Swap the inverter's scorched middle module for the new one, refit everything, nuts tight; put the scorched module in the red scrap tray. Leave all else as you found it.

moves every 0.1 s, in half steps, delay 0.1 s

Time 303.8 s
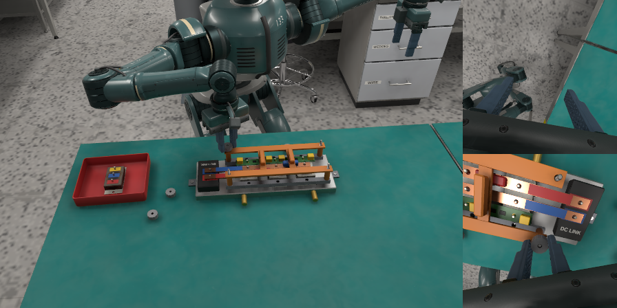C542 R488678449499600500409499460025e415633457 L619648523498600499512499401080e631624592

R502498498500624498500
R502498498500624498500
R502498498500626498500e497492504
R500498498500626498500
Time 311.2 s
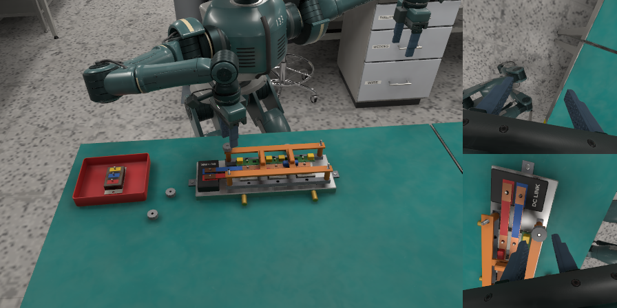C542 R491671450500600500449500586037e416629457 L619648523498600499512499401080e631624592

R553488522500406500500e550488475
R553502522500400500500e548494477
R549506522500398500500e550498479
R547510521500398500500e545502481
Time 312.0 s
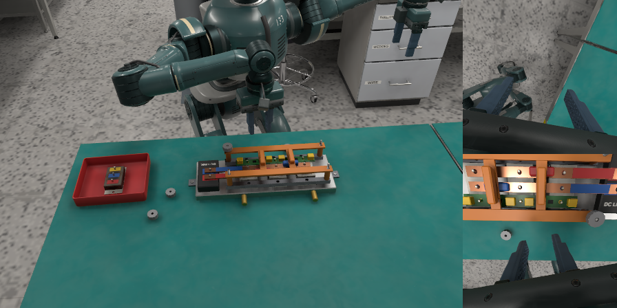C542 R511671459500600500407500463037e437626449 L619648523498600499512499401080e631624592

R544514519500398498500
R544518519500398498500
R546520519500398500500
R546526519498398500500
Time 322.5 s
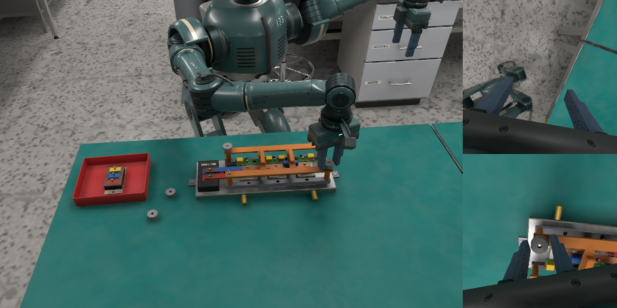C542 R551677430500600500412500453032e480634448 L619648523498600499512499401080e631624592

R500500500498374498500
R500500500500376498500
R500500500500376500500
R502500500498376500500
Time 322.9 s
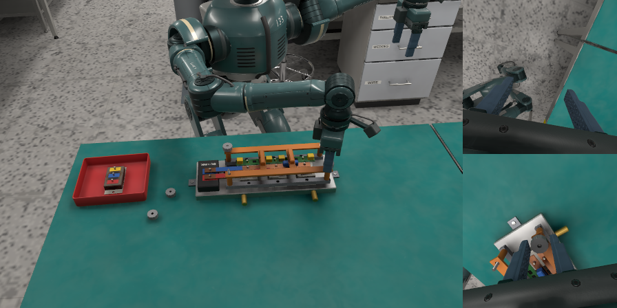C542 R551678430500600500481500402032e480635448 L619648523498600499512499401080e631624592

R502500500498374500500
R500500500500374500500
R500500500500376500500
R500500500500376500500
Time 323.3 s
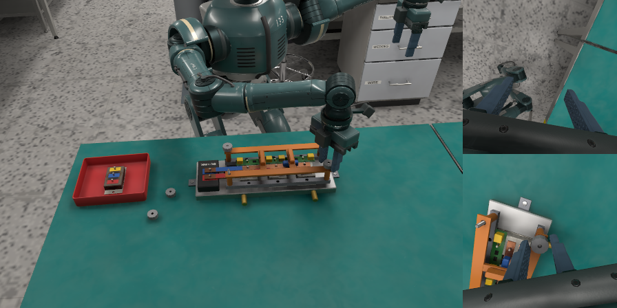C542 R552677430500600500566500424032e480635448 L619648523498600499512499401080e631624592

R500500500500376500500
R500500500500376500500
R500500500498374498500
R500500500498374498500
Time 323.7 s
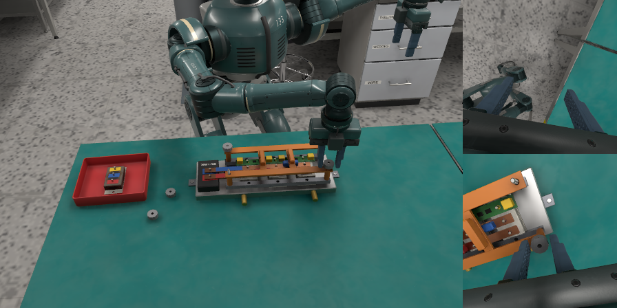C542 R552677430500600500600500504032e480635448 L619648523498600499512499401080e631624592

R500500500500376500500
R500500500500384502500
R500500500500424500500
hold
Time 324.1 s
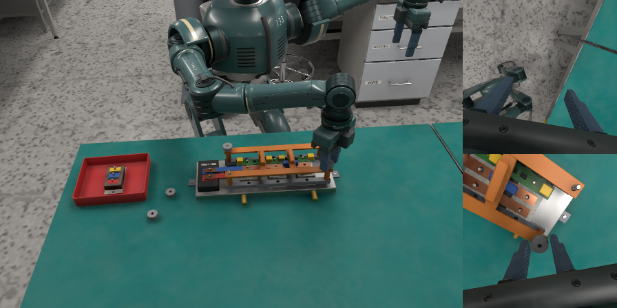C542 R552677430500600500563500577032e480635448 L619648523498600499512499401080e631624592

R500500500500496500500
hold
R500500500500508500489
R500500500500550500500
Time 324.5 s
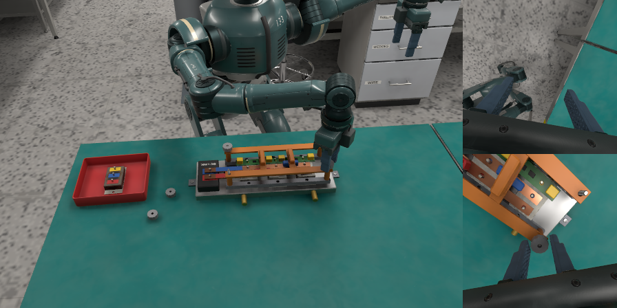C542 R552677430500600500560500580032e480636448 L619648523498600499512499401080e631624592

R500500500500596500500
R500500500500620500494
R500500500502624500500
R500500500502624500500
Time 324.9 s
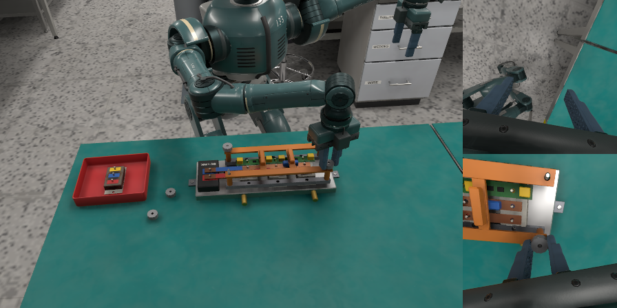C542 R552677430500600500597500525024e480635448 L619648523498600499512499401080e631624592

R500500500502624500500
R500500500502624502500
R500500500502626502500e500490502
R500500500502626502500
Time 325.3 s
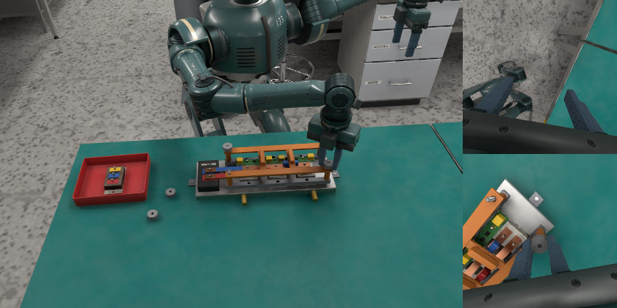C542 R551678430500600500580500440023e480635448 L619648523498600499512499401080e631624592

R500500500502624500500
R500500500502624500500
R500500500502626500500
R500500500502626500500
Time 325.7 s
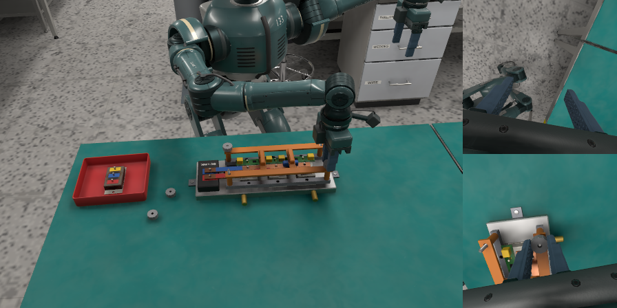C542 R551678430500600500504500400023e479634448 L619648523498600499512499401080e631624592

R500500500502624500500
R500500500502624500500
R500500500502624500500
R500500500502626498500
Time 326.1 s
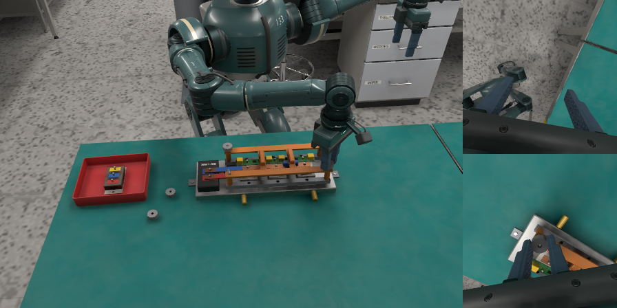C542 R551678430500600500424500435023e480633448 L619648523498600499512499401080e631624592

R500500500502624498500
R500500500502624500500
R500500500502626500500
R500498500500624500500
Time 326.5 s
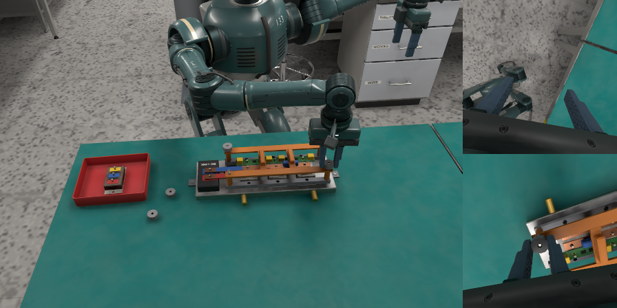C542 R552678430500600500402500519023e480633448 L619648523498600499512499401080e631624592

R500498500502624500500
R500498500502626500500
R500498500502618500500
R500498500502574500500
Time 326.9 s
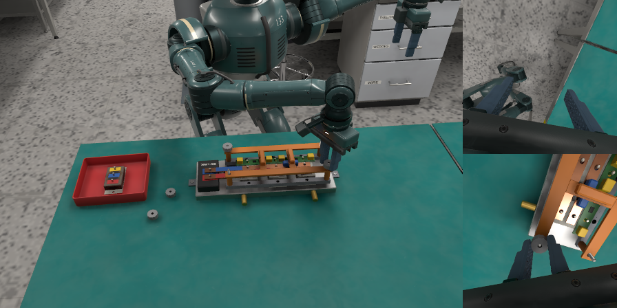C542 R552678430500600500454500589023e479633448 L619648523498600499512499401080e631624592

R500498500502520500510
R500498500500456500508
R500500500500406500500
R500502500500380500500
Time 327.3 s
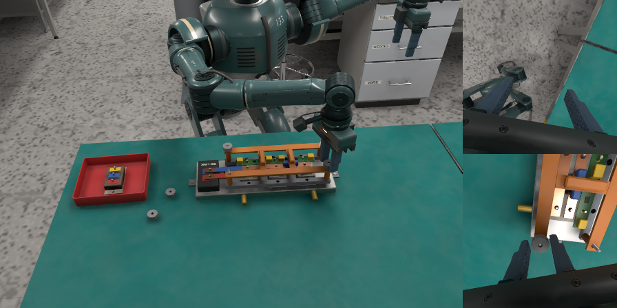C542 R552677430500600500453501588031e479632448 L619648523498600499512499401080e631624592

R500502500500376500500
R500500500500374500500
R500500500500374500500
R500500500498374500500
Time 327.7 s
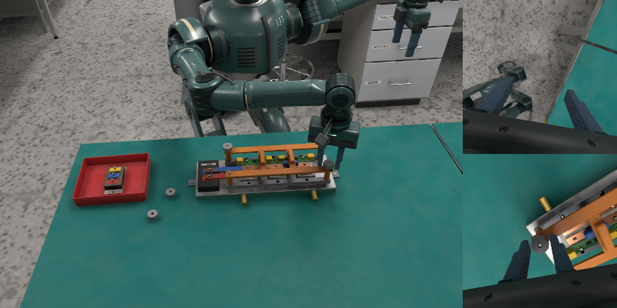C542 R552677429500600500405500530031e480633448 L619648523498600499512499401080e631624592

R500500502498376500500
R500500500500376500500
R500500500500376500500
R500500500500376498500
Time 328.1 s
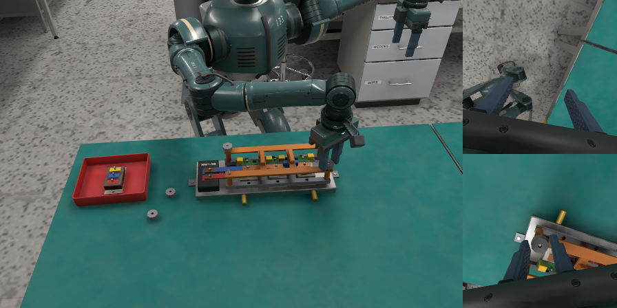C542 R552677430500600500418500443031e480634448 L619648523498600499512499401080e631624592

R500500500498374498500
R500500500498376500500
R500500500498376500500
R500500500500376500500
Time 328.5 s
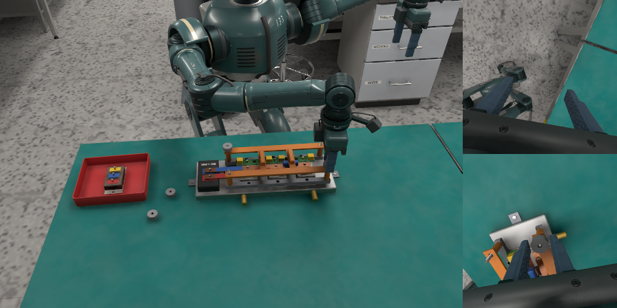C542 R552677430500600500504500400031e480634448 L619648523498600499512499401080e631624592

R500500500500374500500
R500500500500374500500
R500500500498376500500
R500500500498376498500
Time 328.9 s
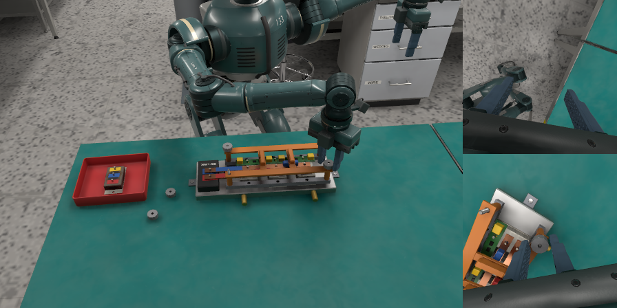C542 R552677430500600500574500433031e480635448 L619648523498600499512499401080e631624592

R500500500500376500500
R500500500500376500500
R500500500500376500500
R500500500500376500500
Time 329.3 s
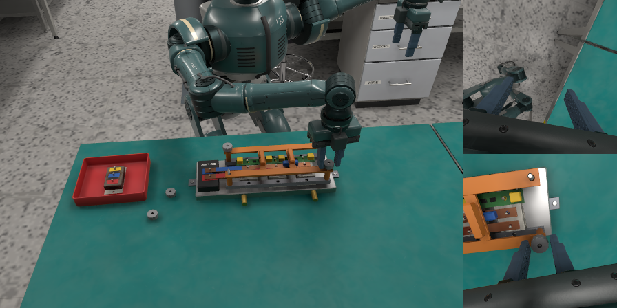C542 R552677430500600500599500515031e480635448 L619648523498600499512499401080e631624592

R500500500498384500500
R500502500498424500500
R500500500500470500500
R500500500
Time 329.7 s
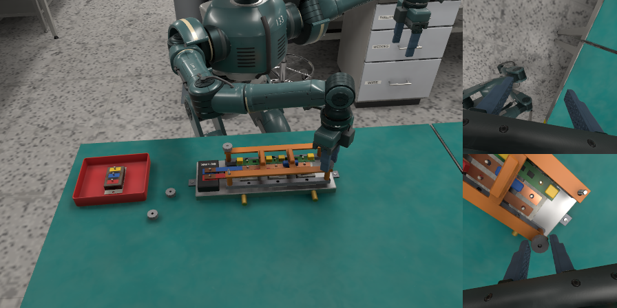C542 R551677430500600500561500579031e480635448 L619648523498600499512499401080e631624592

hold
R500500500500508500489
R500500500500550500500
R500500500500596500500
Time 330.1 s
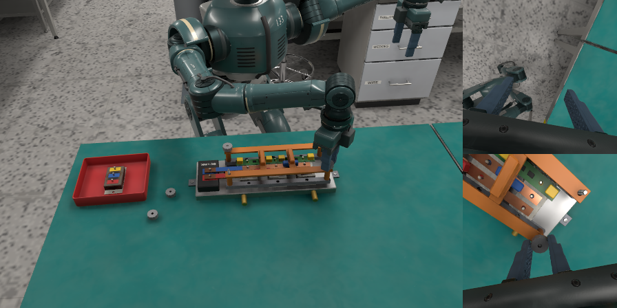C542 R552677430500600500564500577025e480635448 L619648523498600499512499401080e631624592

R500500500502618500500
R500500500502624500494
R500500500500624500500
R500500500500624500500
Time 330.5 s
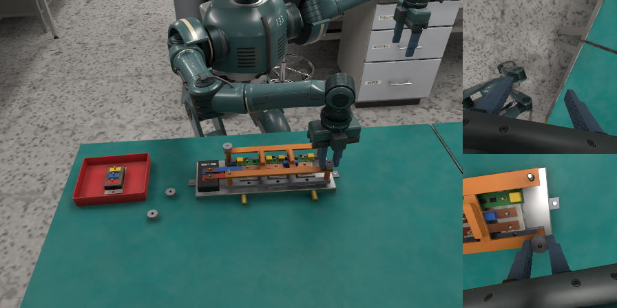C542 R552678430500600500600500503024e480635448 L619648523498600499512499401080e631624592

R500500500502624500500
R500500500502624500500
R500500500502626500500
R500500500502626500500
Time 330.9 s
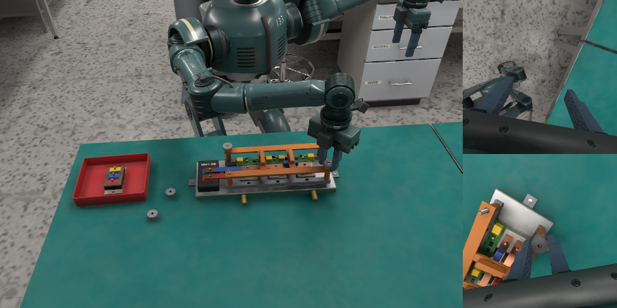C542 R552678430500600500565500424024e480635448 L619648523498600499512499401080e631624592

R500500500502626500500
R500500500502624500500
R500500500504624501500e500488502
R500500500504624501500
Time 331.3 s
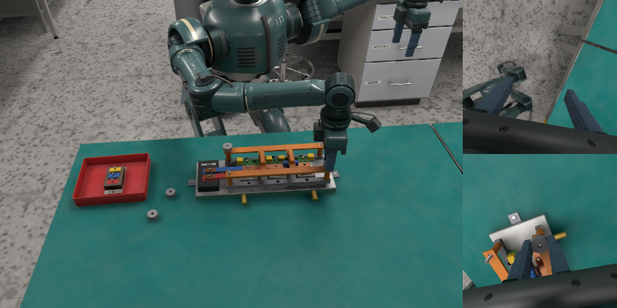C542 R551678430500600499481499402024e480635448 L619648523498600499512499401080e631624592

R500500500502624500500
R500500500502626500500
R500498500502626498500
R500498500502624498500
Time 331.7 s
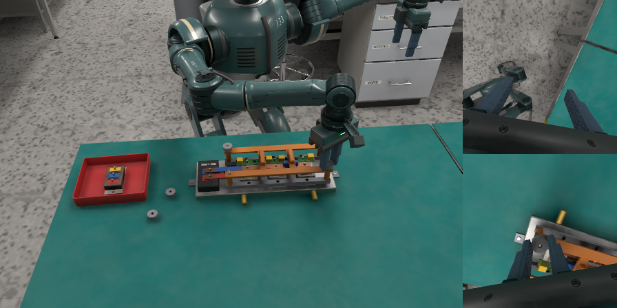C542 R551678430500600500411500454024e480633448 L619648523498600499512499401080e631624592

R500498500500624500500
R500498500500624500500
R500498500500624500500
R500498500502624500500
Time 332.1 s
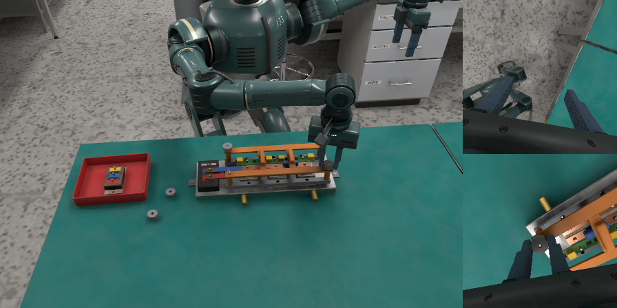C542 R552678430500600500408500540024e480632448 L619648523498600499512499401080e631624592

R500498500502626500500
R500498500502616500500
R500498500502574500500
R500498500502522500510
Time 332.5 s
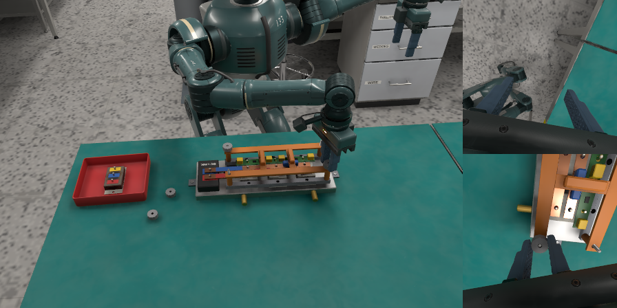C542 R552678430500600500469500595024e479632448 L619648523498600499512499401080e631624592

R500498500500456500507
R500500500500404500500
R500502500500380500500
R500502500500376500500
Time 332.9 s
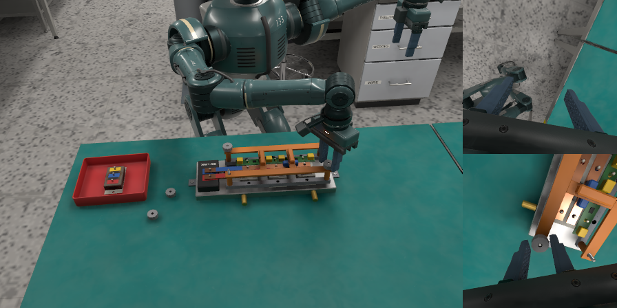C542 R552677429500600500435500576031e479632448 L619648523498600499512499401080e631624592

R500500502500376500500
R500500502500374500500
R500500500498374500500
R500500500498376500500
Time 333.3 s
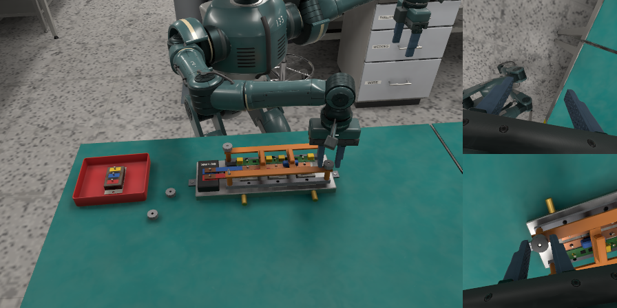C542 R551677430500600501400500496031e480633448 L619648523498600499512499401080e631624592

R500500500500376500500
R500500500500376500500
R500500500500376498500
R500500500498376498500
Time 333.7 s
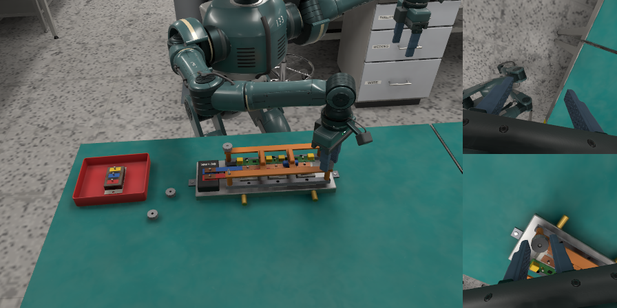C542 R552677430500600500441500420031e480634448 L619648523498600499512499401080e631624592

R500500500498374500500
R500500500498374500500
R500500500500376500500
R500500500500376500500
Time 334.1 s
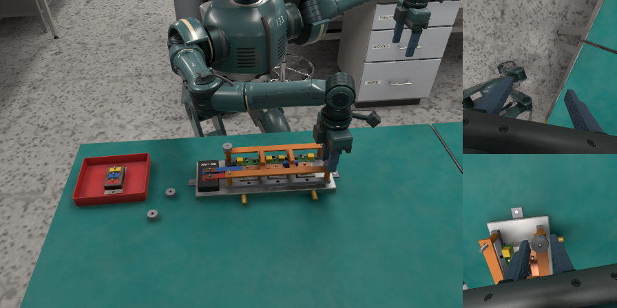C542 R552677430500600500526500403031e480634448 L619648523498600499512499401080e631624592

R500500500500374500500
R500500500498374500500
R500500500498376498500
R500500500500376498500
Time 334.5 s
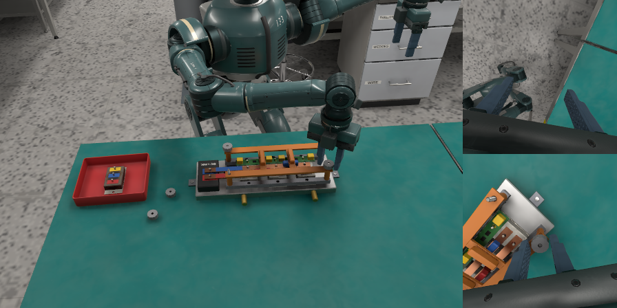C542 R551677430500600500592500461031e480635448 L619648523498600499512499401080e631624592

R500500500500376500500
R500500500498376500500
R500500500498376500500
R500500500500382500500
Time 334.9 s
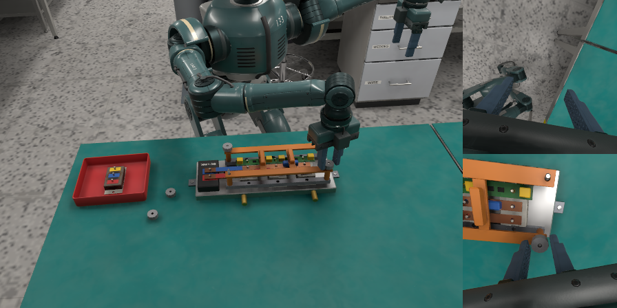C542 R551677430501600500588500547031e480635448 L619648523498600499512499401080e631624592

R500502500500424500500
hold
R500500500500496500500
hold
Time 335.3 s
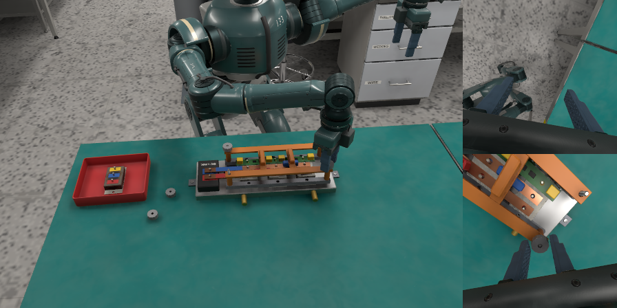C542 R551678430500600500559499581031e480635448 L619648523498600499512499401080e631624592

R500500500500508500489
R500500500500550500500
R500500500500596500500
R500500500502620500500
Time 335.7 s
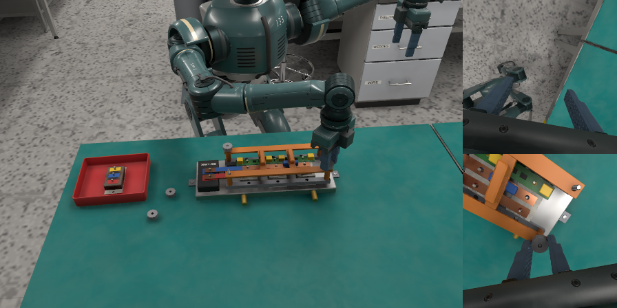C542 R551678430500600500576500565025e480635448 L619648523498600499512499401080e631624592

R500500500502624500500
R500500500502626502493
R500500500502624502504
R500500500502624500500
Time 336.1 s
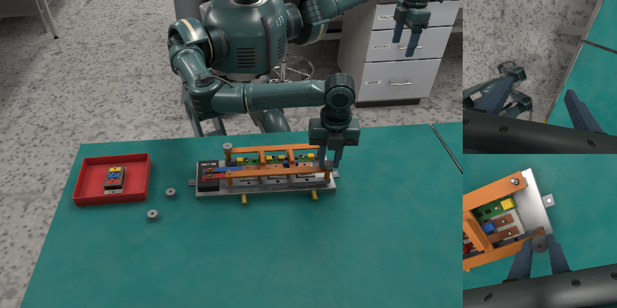C542 R552678430500600500598500481025e480635448 L619648523498600499512499401080e631624592

R500500500502624502500
R500500500502624502500
R500500500502626500500
R500500500502626500500
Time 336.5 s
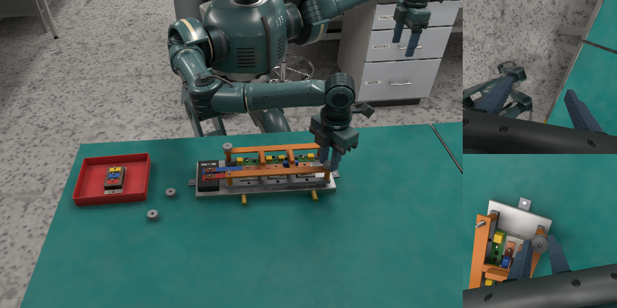C542 R552678430500600500547499412025e480635448 L619648523498600499512499401080e631624592

R500500500502624500500
R500498500504624501500
R500498500504626501500
R500498500502626500500
